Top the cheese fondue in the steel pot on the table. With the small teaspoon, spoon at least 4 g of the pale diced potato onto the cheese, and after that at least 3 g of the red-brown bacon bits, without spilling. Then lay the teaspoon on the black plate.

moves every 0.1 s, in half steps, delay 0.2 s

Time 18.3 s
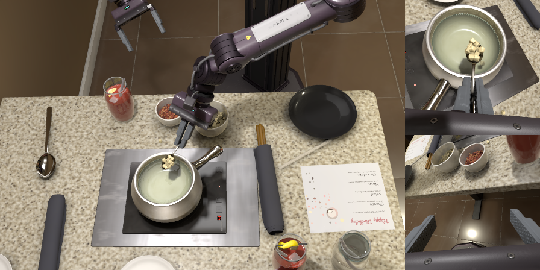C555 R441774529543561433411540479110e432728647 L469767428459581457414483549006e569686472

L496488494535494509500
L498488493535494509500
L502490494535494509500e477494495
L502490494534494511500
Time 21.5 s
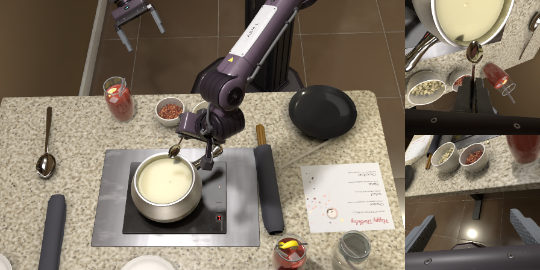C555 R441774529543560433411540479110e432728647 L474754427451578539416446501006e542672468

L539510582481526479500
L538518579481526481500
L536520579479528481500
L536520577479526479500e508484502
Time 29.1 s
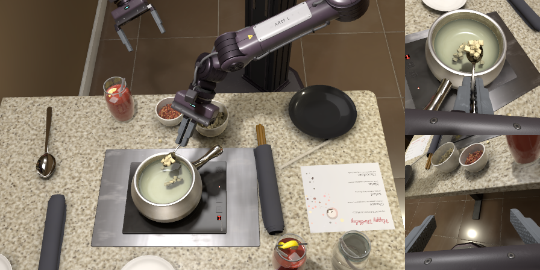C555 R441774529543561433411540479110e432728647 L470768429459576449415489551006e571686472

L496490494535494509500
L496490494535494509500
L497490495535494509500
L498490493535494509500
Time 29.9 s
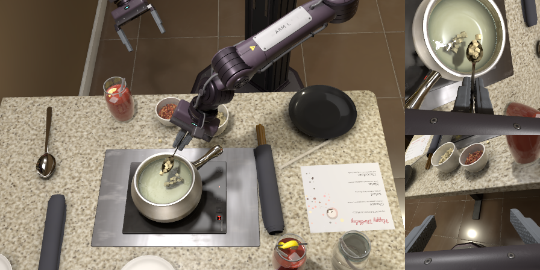C555 R441774529543561433411540479110e432728647 L469765425450586491416455529006e566686471

L502490494536496507500
L501490490536496507500
L501492492535494509500
L502494494533494508500e410488501
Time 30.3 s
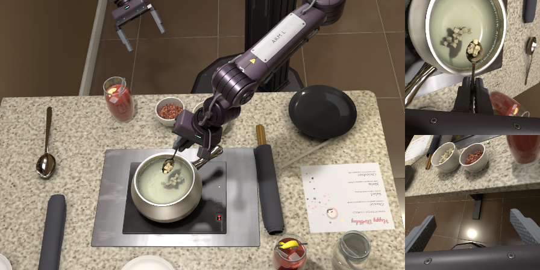C555 R441774529543561433411540479110e432728647 L469763424446584509417445514006e558686470

L504496495531494508500e388488508
L502488488527494507500e388494515
L500482485525494508500e420512521
L503482490521496507500
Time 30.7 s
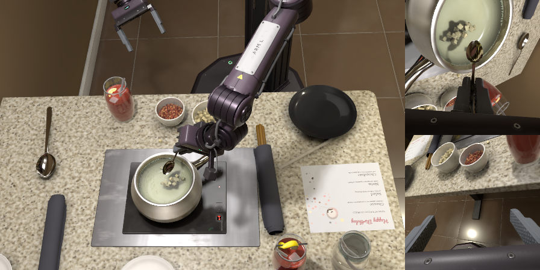C555 R441774529543561433411540479110e432728647 L469762421439574529422438492006e539684470

L506492500520498504500
L508496502513498504500
L505498504506500502500
L503498505502500501500
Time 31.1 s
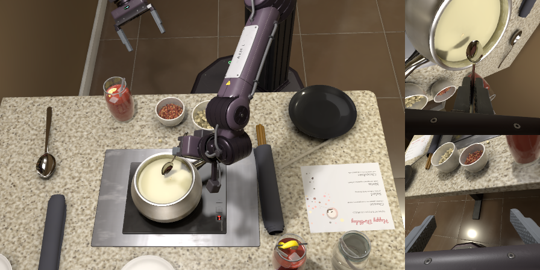C555 R441774529543561433411540479110e432728648 L469760418436567538424438482006e528687473

hold
hold
L502496507
hold
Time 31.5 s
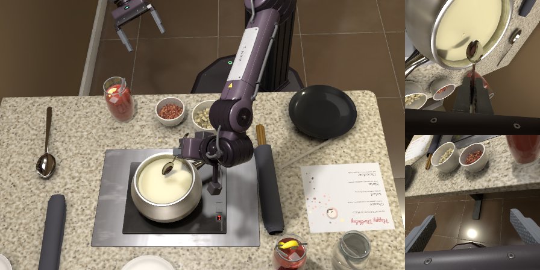C555 R441774529543561433411540479110e432728647 L469760418436565540424438480006e528689474

hold
L501492511498502499500e509486492
L500484519493508496500e516468488
L503476530488516492500e516452484
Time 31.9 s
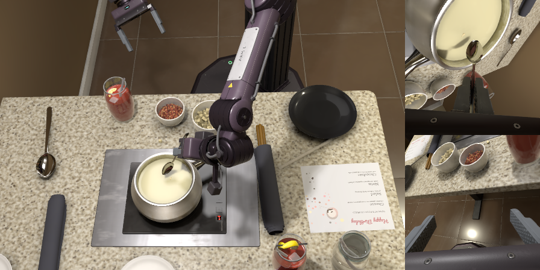C555 R441774529543561433411540479110e432728647 L469760418436565540424438480006e528689474

L503470543483524486500
L504472554481528486500
L505480564482530484500
L506488573480530483500
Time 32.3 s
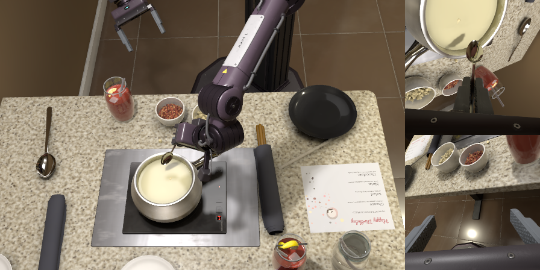C555 R441774529543561433411540479110e432728647 L469755424446574541419442497006e534678470

L505494577480530485500
L504500579481530486500
L502506578481528486500
L503512575480528485500
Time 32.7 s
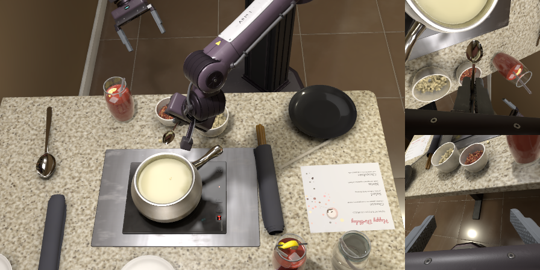C555 R441774529543560433411540479110e432728647 L470753440464585539415453524006e543668468

L504516573480530483500
L503518570482530484500
L501518570481528486500
L501516568480528485500
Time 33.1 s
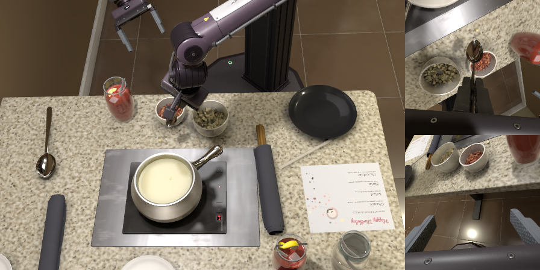C555 R441774529543560433411540479110e432728647 L471756455483594531419469549006e545664468

L504518566480530485500
L504522566481528486500
L503526564483526486500
L501532557483524486500
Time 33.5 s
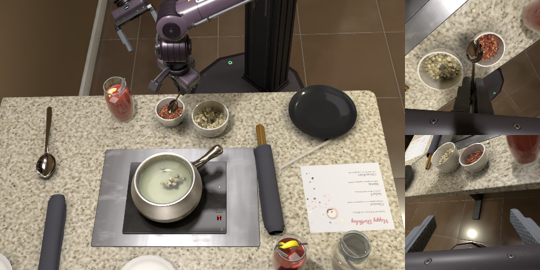C555 R441774529543560433411540479110e432728647 L471761470499598518429487569006e540661469

L502538553485524487500
L504544541492518487500e440512517
L504546527498512487500
L502544513504506487500
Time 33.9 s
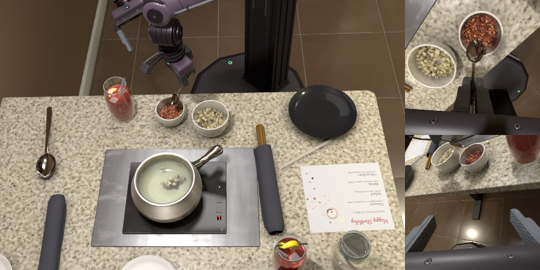C555 R441774529543560433411540479110e432728647 L471769482512599506443502582006e529662471

L499540504507502490500
L495532496506500494500
L492528493
L492522493497500503500
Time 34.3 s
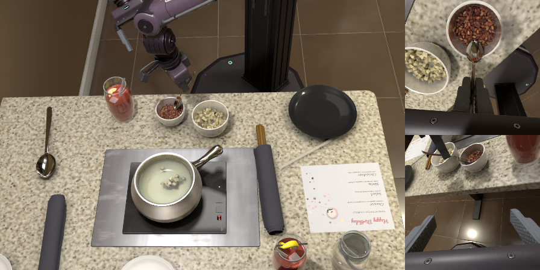C555 R441774529543560433411540479110e432727647 L471778484521597508446504584006e518667475

L492516493490500512500
L492514491486500519500
L494514494484500522500
L494514494484500524500
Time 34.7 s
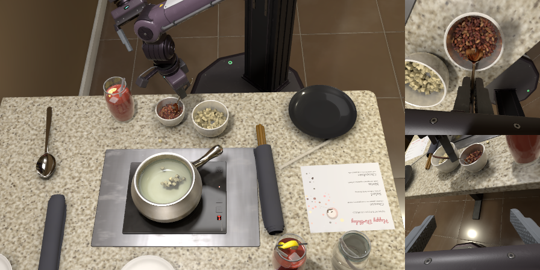C555 R441774529543560433411540479110e432727647 L469783482518598506446505584006e516670476

L494512494484500524500
L493510496482500524500
L493508496482500524500
L495504496484500524500
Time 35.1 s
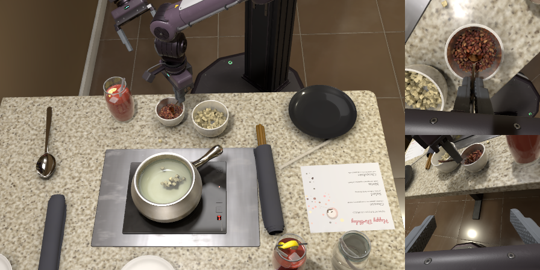C555 R441774529543560433411540479110e432727647 L467786481499600492445506583006e524671473

L499500497484500524500e539516489
L502498501482500524500e548528488
L503498503481500526500
L505498504483500526500e541520496
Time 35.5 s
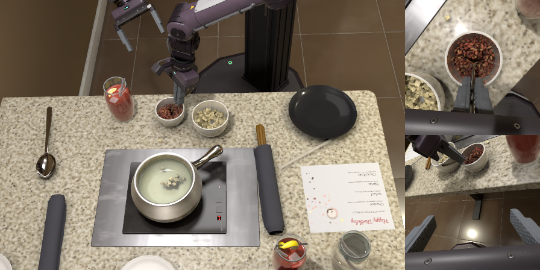C555 R441774529543560433411540479110e432728647 L465787480481596479444507582006e531673470

L508500507484500524500e547528496
L512500510483500522500e549534499
L513498511482500524500e548530501
L513496511484502524500e544520501
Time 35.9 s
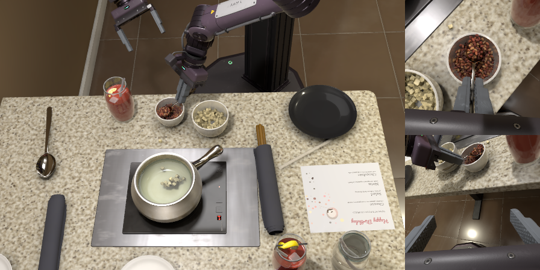C555 R441774529543560433411540479110e432728647 L467787481464587467442507581006e541678469

L513496512484502524500e528516503
L512494510484500524500e508512502
L508492507482500524500e484516503
L503488505481500526500e469520505
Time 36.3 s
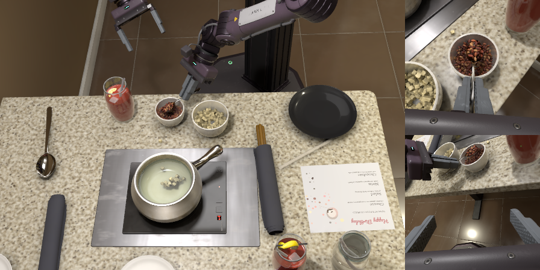C555 R441774529543561433411540479110e432728647 L469787483450575457441507581006e551683469

L501486503481500526500e470534509
L500486500485500520500e481544513
L502488501489500515500e490536512
L500492500493500510500e493524508
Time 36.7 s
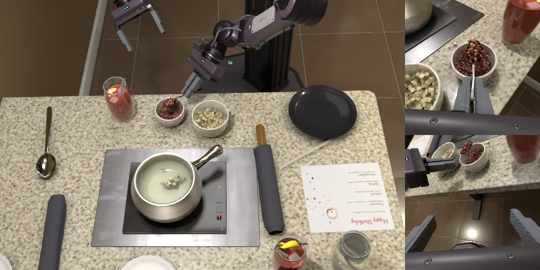C555 R441774529543560433411540479110e432728647 L470785484439560448440508580006e547688470

hold
hold
hold
L501498503
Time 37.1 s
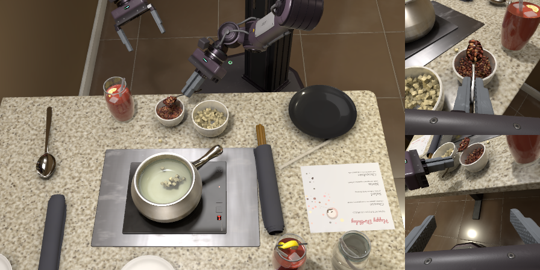C555 R441774529543560433411540479110e432728647 L470784483436554446439507579006e545693472

hold
L502496501
L501494498499500504500e508504501
L500488494496498505500e512508502
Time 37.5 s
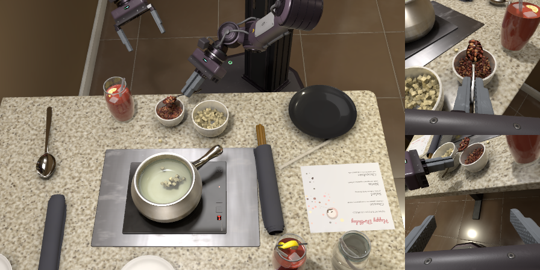C555 R441774529543560433411540479110e432728647 L470784483436554446439507579006e545694472

L502482488494496504500e515506500
L500476479496494505500e523500499
L500470473496494505500e534496498
L502464469497496503500e545490498
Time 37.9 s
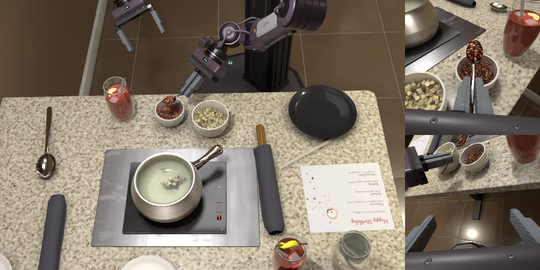C555 R441774529543560433411540479110e432728647 L470781481435551443438507578006e547695472

L503462465499494502500e551486497
L502464461500492500500e557484499
L499468456500492500500e558488504
L500476448500490500500e550496508
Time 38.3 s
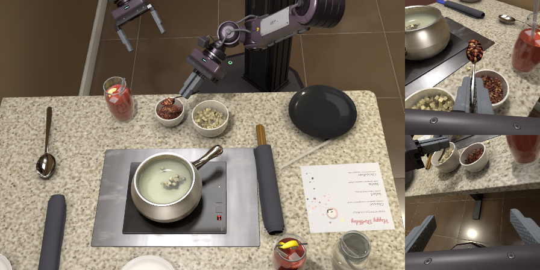C555 R441774529543560433411540479110e432728647 L470773473437549440434507575006e557693472

L500484441503488499500e538492506
L501488437503486499500
L500492433500486500500
L499496432501486498500
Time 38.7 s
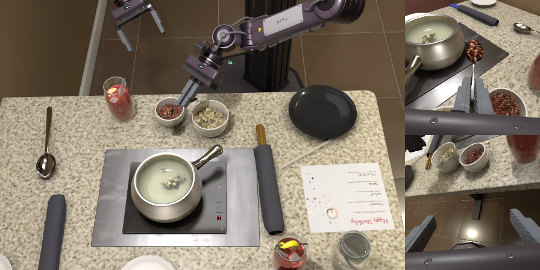C555 R441774529543561433411540479110e432728647 L470769461443550435428507569006e567691473

L500496435503486497500
L500496439506486496500
L502498442508488494500
L500498448513492494500
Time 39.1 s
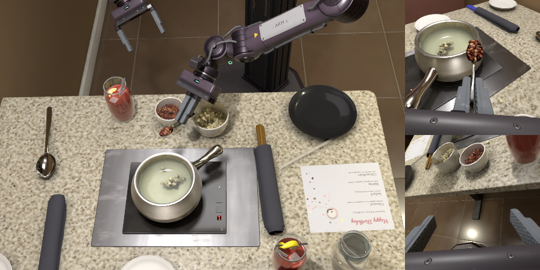C555 R441774529543561433411540479110e432728647 L469768447450551430422507562006e569689473

L502500454517494493500
L503498463521494494500
L503498472526494498500
L500496479529494501500
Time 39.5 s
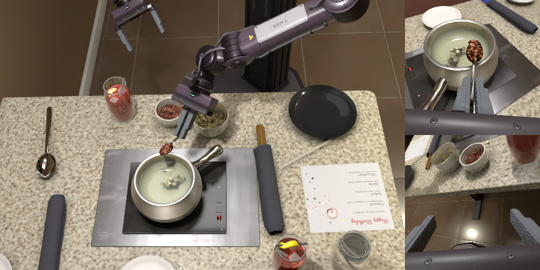C555 R441774529543561433411540479110e432728647 L469768434458561433418505556006e570688473

L500494485532494504500
L501492492534494507500
L500492494536496507500
L500492494535496509500
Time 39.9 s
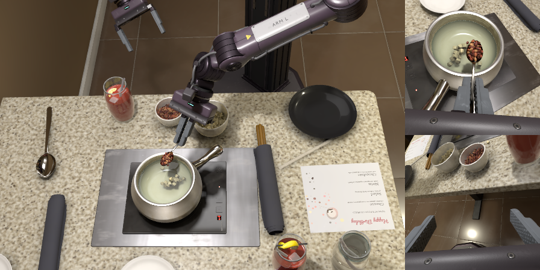C555 R441774529543561433411540479110e432728647 L469768430459573445415493553006e570687472

L498490493535494509500
L498490493535494509500
L499490496535496509500
L499490496533496508500
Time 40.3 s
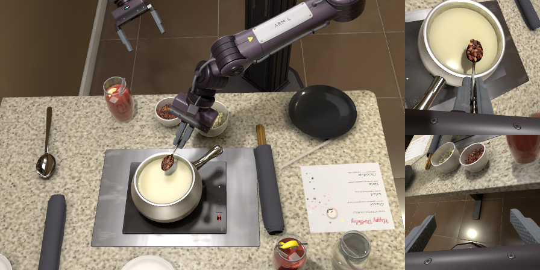C555 R441774529543561433411540479110e432728647 L469766427456583467414472543006e569686472

L500490494533496508500
L500490494536494507500
L500488494536494507500
L500490494535494509500
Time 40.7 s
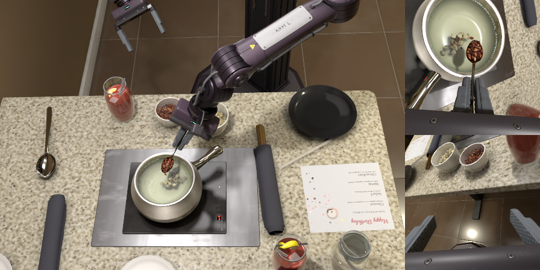C555 R441774529543561433411540479110e432728647 L469765426451586488415456530006e566686471

L502490492535494509500
L502490492533496508500
L502490492533496508500
L502492494534494507500
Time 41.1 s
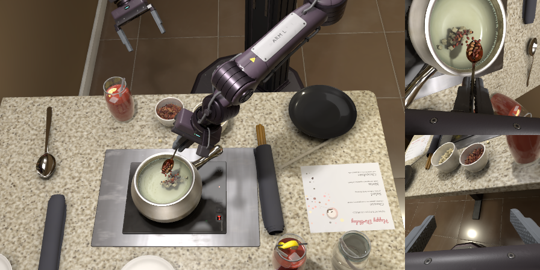C555 R441774529543561433411540479110e432728647 L469763423446584509417445513006e559686470

L501496496532494506500e398486503
L501494492527494507500e389488513
L502484486525494508500e405500520
L502480488522496509500e441516519
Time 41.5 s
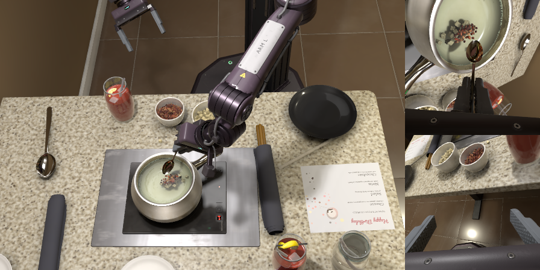C555 R441774529543561433411540479110e432728647 L469763421441576527421439495006e542685470

L504488495521496507500
L506496500518498504500
L505496504510500503500
L504496508506500502500
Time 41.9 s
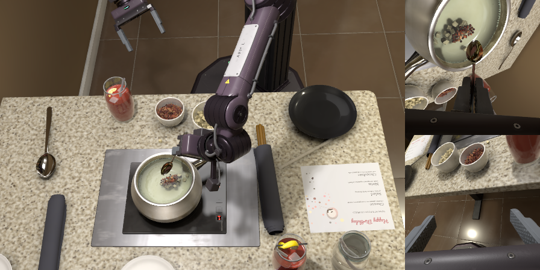C555 R441774529543561433411540479110e432728648 L469760418436567537424438482006e529686473

L502498507
hold
hold
L503496505
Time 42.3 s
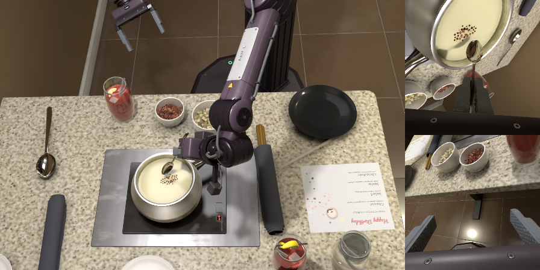C555 R441774529543561433411540479110e432728648 L469760418436565540424438480006e528689474

hold
hold
hold
hold
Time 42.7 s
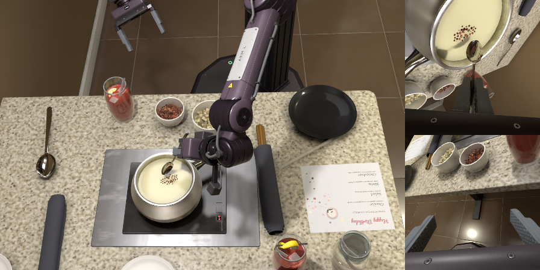C555 R441774529543561433411540479110e432728647 L469760418436565540424438480006e528689474

L499488516495502496500e519470487
L497478528490506491500e528446479
L497466547488512484500e533436481
L498466566486518479500
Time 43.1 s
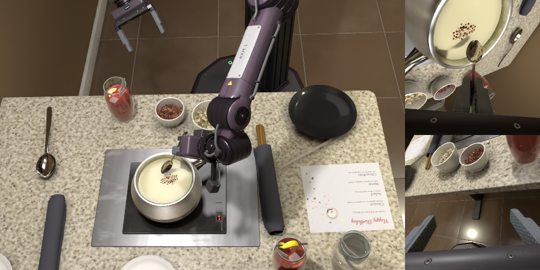C555 R441774529543561433411540479110e432728647 L469759419436566539424438481006e530686472

L498474585483520476500
L498486598481520475500
L497496602481522475500
L494506603483522476500
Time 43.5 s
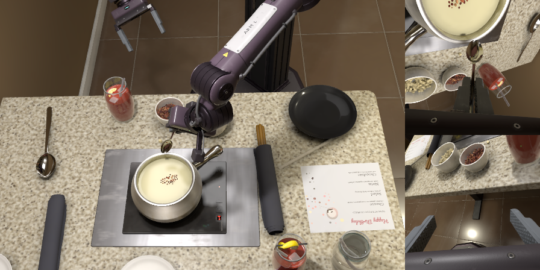C555 R441774529543560433411540479110e432728647 L468753434454581537413451499006e543673468

L491514600483520476500
L494522599481520475500e475480500
L494524597480520477500
L495524595482518477500
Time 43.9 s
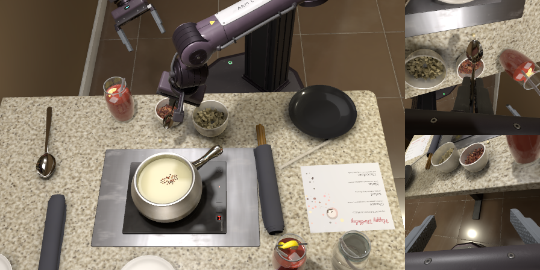C555 R441774529543561433411540479110e432728647 L467755456476592530407469519006e548670468

L496526591482518477500
L497528583484518478500
L498532573487516481500
L498536560490512484500
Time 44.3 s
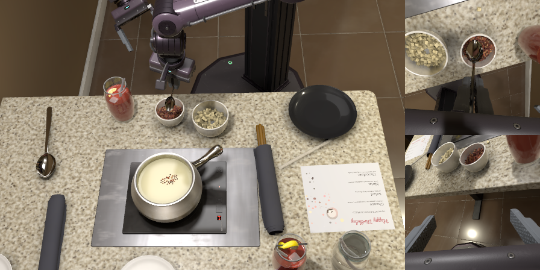C555 R441774529543560433411540479110e432728647 L465761476496598518407490536006e540667469

L501542549494510486500
L501544536499508489500
L502542521507504492500
L502542507511500493500
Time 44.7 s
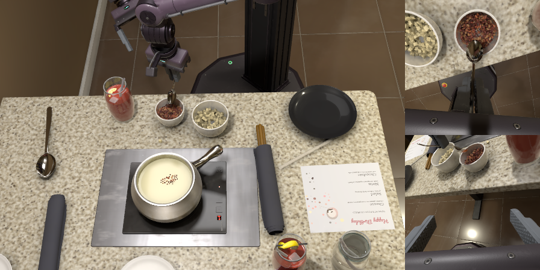C555 R441774529543560433411540479110e432728647 L465770488509599511411503545006e526670472

L499536496510500495500
L497530491507500498500
L497524491502500501500
L499520491495500503500
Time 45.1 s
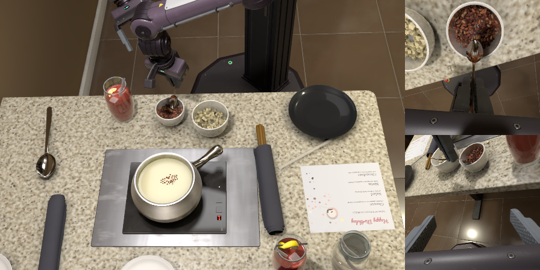C555 R441774529543560433411540479110e432728647 L464778489514597517411505546006e520676475

L499516489486500506500
L497514491478500510500
L497512491475500511500
L497512491475500513500
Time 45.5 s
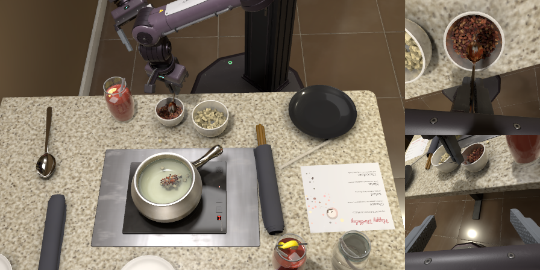C555 R441774529543560433411540479110e432728647 L463784486512599511411505545006e519678475

L499512491473500512500
L499510491474500510500
L499506491475500511500
L498504493475500511500
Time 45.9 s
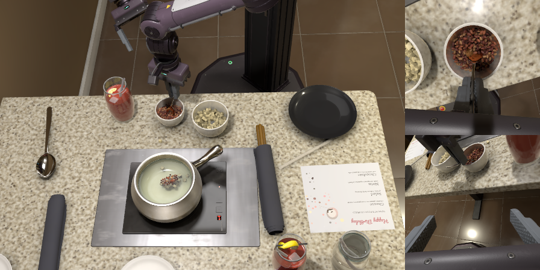C555 R441774529543560433411540479110e432728647 L462786484504600494411506545006e521678474

L499500496473500512500
L500498500473500512500
L503498503475500511500
L504500506474500510500
